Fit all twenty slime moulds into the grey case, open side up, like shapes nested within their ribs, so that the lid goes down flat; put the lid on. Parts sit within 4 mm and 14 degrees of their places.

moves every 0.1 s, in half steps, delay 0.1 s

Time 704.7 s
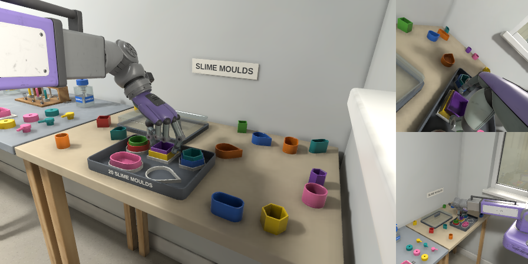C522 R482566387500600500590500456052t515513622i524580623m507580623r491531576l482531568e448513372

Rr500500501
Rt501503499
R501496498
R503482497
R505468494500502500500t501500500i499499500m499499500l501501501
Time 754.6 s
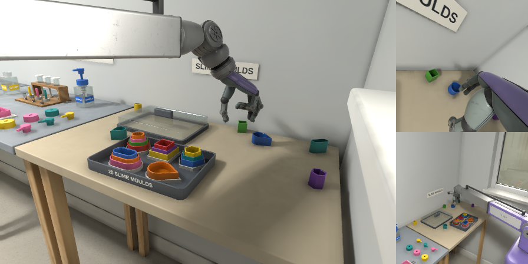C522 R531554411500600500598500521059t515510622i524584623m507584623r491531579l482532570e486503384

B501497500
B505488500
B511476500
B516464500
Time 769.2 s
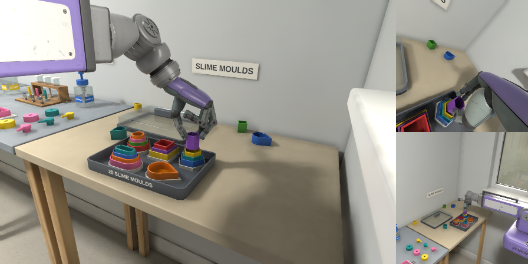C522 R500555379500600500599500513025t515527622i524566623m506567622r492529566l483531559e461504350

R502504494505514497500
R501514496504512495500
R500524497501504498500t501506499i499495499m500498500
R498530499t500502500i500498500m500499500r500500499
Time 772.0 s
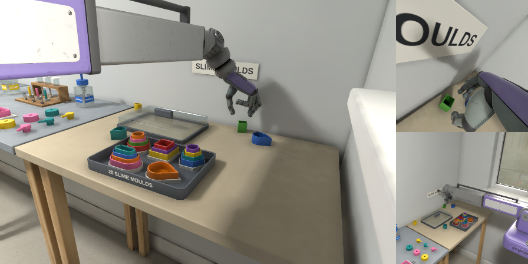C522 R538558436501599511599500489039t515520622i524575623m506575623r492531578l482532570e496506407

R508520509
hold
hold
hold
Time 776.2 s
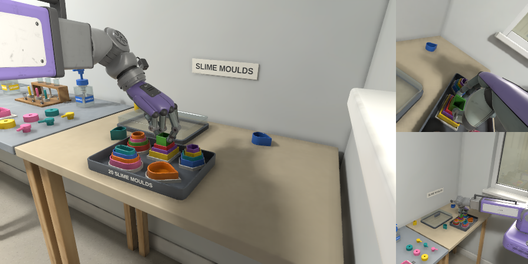C522 R482560387506599512590500456026t515526622i524567623m507568623r492529567l483531559e445509366

Rt500499500i500502500m500502500r500500499
R501500498
Rt500498500i500502500m500502500
Ri500501500
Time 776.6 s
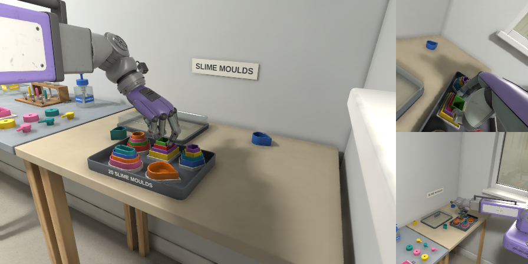C522 R481562387506599512590500456029t515525622i524569623m507569623r492529567l483531559e445510366

Rt500499500
R500496497t500499500i500501500m500501500r500500503l500500502
R501482498t500495500i500505500m500505500r500500505l500499506
R507468501500498500500t500492500i499509500m500508500r499502509l499501508
R526466509500486500500t500490500i499510500m500510500
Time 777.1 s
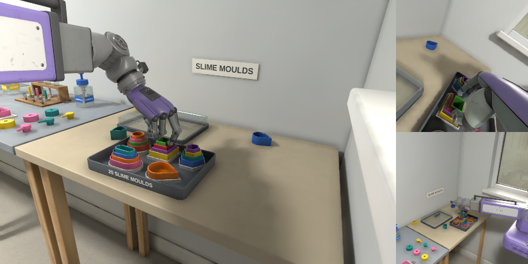C522 R481561387506599512590500456034t515523622i524572623m507572623r492529570l483530561e445509366

R551474520497472500500r499502505
R583486535496454502500i500504500l500501505
R608494546494442500500l500501504
R624498552494434500500
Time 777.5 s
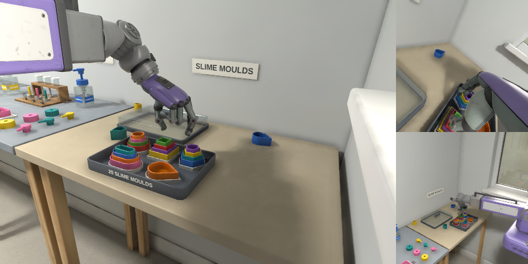C522 R491556392503599511596500473053t515513622i523581623m507582623r491531577l482532568e454505366

R629498556493430499500
R630498557494428498500
R630498557495428496500
R630498554495428496500
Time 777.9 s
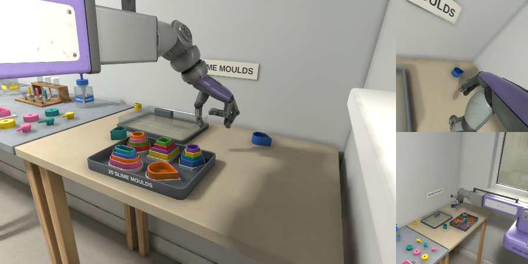C522 R517556403498600505598501522054t515513622i524582623m507582623r491531578l482532570e479504369

R624502552497430495500
R610518545498440496500
R586534535498454496500
R553536522500470497500
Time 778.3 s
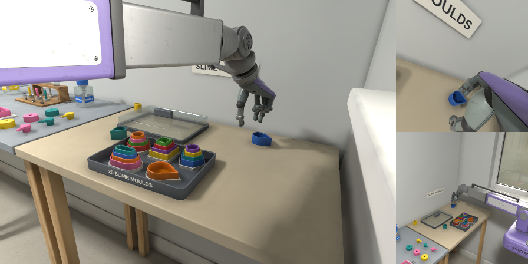C522 R542557414499600500576501565054t515513622i524582623m507582623r491531578l482532570e508506374

R525530511501486498500
R506516502
hold
R500498497501500498500
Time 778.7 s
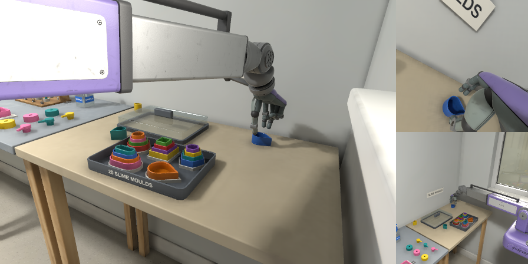C522 R549564417500600500567501574054t515513622i524582623m507582623r491531578l482532570e517511375

hold
hold
R498508499
R498516499t500501500i500498500m499498500
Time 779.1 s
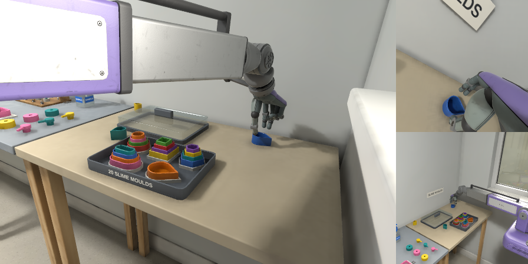C522 R549564417500600500567500574054t515513622i524582623m507582623r491531578l482532570e517511375

R498522499t500505500i500494500m499495500
R498520499t500504500m500495500
R498514499t500503500i500495500m500495500
Rt500502500i500495500m500495500
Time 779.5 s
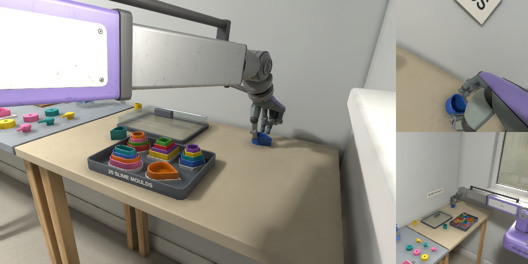C522 R549568417500600500567500574047t515516622i524578623m506578623r491531578l482532570e516515375

Rm500496500
R498496496t500502500
R496482483500498500500t500503500
R492460464500496500500t500502500i500498500m500498500
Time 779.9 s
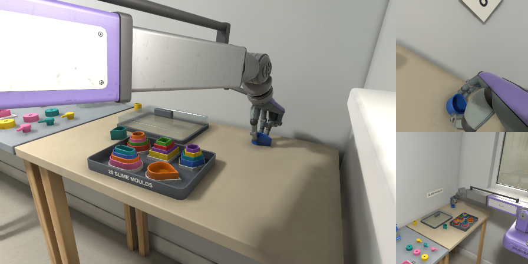C522 R549569417500600500567500574041t515518622i524573623m506574623r491531578l482532570e516516375

R482432429500492500500t501506499i500496500m500496499r500499496l501499497
R474414398500488500500l502499496
R467426379500484500500t501508498i500494499m500495499r500499496
R467450371500484500500t500508498m500495499r500499496l502499496
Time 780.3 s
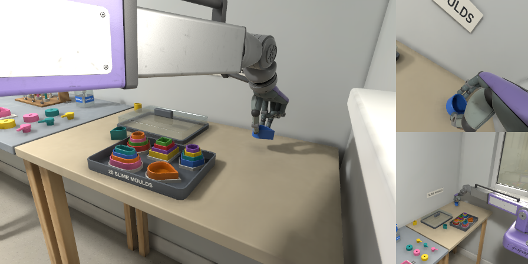C522 R545557404501600500563500578039t515519622i524573623m506572623r491531576l482531567e513506362

R466476368499484502500r500499496l501499496
R466490368499484502500r500499496
R465498366499484502500t501509499i499496500r500499496l501500497
R465500369499484502500r500499496
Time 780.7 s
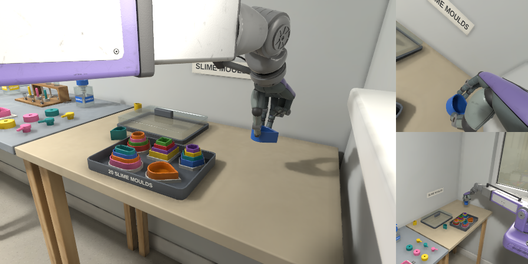C522 R539550378501600500553499585038t515518622i524571623m506571623r491529572l483530562e507500336

R469500380499484502500
R473500397499486502500t501508499r500500496l500501499
R482500429t501506499i499496499m500497499r500500497l500501500
R490500462499496502500t501505499i499497499r500501498l500501502
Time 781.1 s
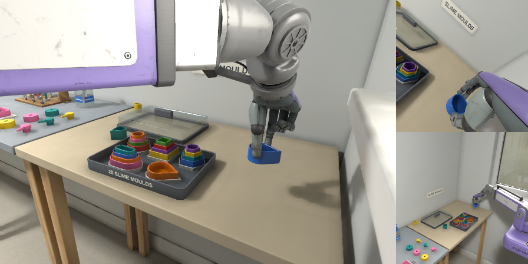C522 R532550353501600501544499590038t515518622i524572623m506571623r492529569l484530560e501500313

R497500485t501504500m500498500r500501501l500500504
R500500494t501507499l500500504
Rt500509499i500496500m500497500r500500499l500500502
Rt500510498m500496499r500500497l501500500
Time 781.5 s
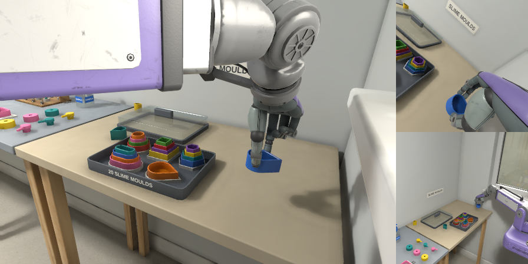C522 R531550348500600500542500591039t515518622i523572623m506572623r492530570l483531562e501500309

Ri500495500r500500496l501500498
Rt501507499m500496499l501500499 B500502500
Rt501505499i499496499m500497499r500500499l501500501 B501509500
Rt501504499i499497499r500500501l500500503 B503520500
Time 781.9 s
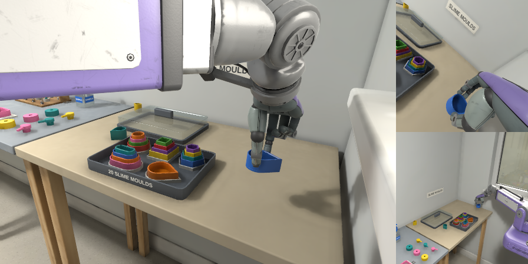C522 R531550348500600500542500591038t515519622i524572623m506572623r492529567l483531560e500500309

Rt501503499m500498499r499500503l500500504 B505531500
Rt500505500l500501504 B506540500
Rt500509499i500496500m500497499l501501502 B507547500
Rt500510499r500500497l501500499 B507554500
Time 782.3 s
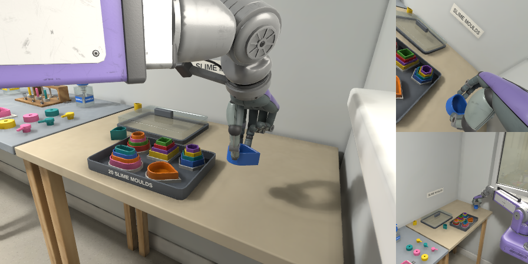C522 R521550356500600500542500591039t515517622i524571623m506571623r492530571l482531563e490500317

Rt501510498m500496499l501500498 B508560500
Rt501508498r500499496l501500498 B509564500
Rt501506499m500497500r500500497 B510566500
Rt501504499i499497499r500500499l501500501 B509566500
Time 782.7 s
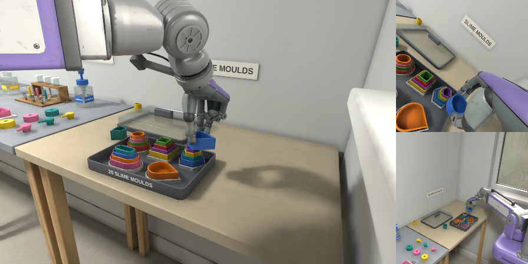C522 R500550371500600500542500591038t515519622i524572623m506572623r492529569l483531561e470500332

Rm500498500r500501501l501500503 B509565500
Rt501503500i499498500r500501503l501501504 B509563500
Rt500506499i500497500m500498499l500501504 B509558500
Rt500509499i500495500m500496499r500500499l500500501 B507552499
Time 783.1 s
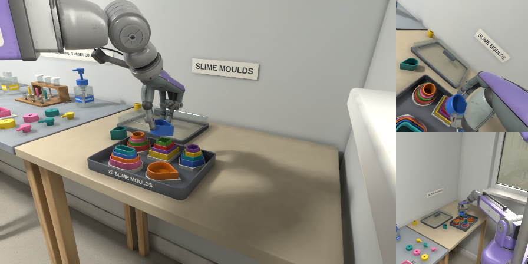C522 R477550388500600500542500591039t515518622i524572623m506572623r492530570l483531563e447500349

Rt500508499r500499496l501500499 B506544499
Rt501507499i499497499m500497499l501500498 B505535500
Rt501505499m500498499r500500498l501500500 B504526501
Rt501504499r499500500 B502515500
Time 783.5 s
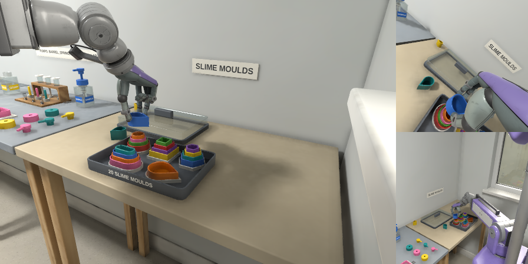C522 R461550400500600500542500591038t515518622i524571623m507571623r492530569l483531562e431500361

Rt500505499r499500502l500500503
Rt500509499i500496500m500496499r499500500l501500502
Rt500510498r500500497l501500499
Rl501500497
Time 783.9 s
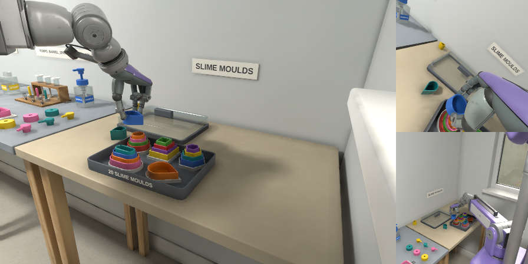C522 R458550402500600500542500591038t515518622i524572623m506571623r492530571l482531564e428500363

Rt501508498r500499496
Rt501507499r500500496
Rt501506499m500497499r500500498
Rl501501501
Rt501506499r500500501l501501502
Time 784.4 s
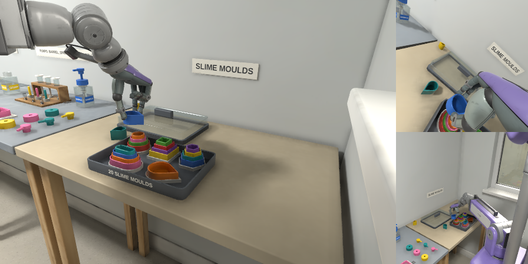C522 R458550402500600500542500591038t515518622i524572623m507572623r492529567l483531560e428500363

hold
Rl501500502
R506498490
R515498473t500507499
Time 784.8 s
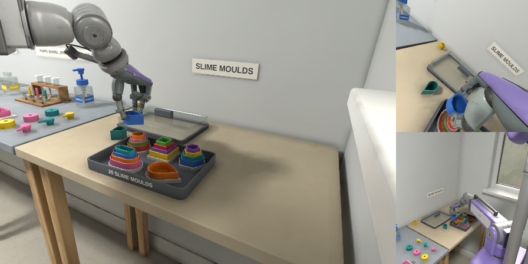C522 R458550402500600500542500591038t515518622i524572623m507572623r492529569l483531562e428500363

R534498445r499500498l501500500
R552500418
R566504399t501507499
R573508388
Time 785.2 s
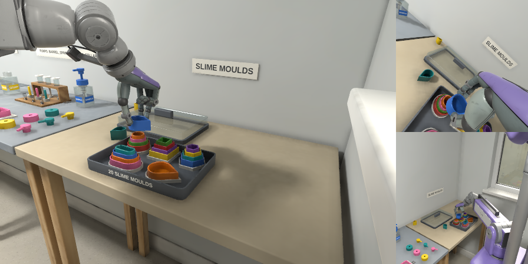C522 R466550389500600501542500591038t515518622i524572623m507572623r492529568l483531561e433500355

R569524393
R561542402
R546546429
R527538457
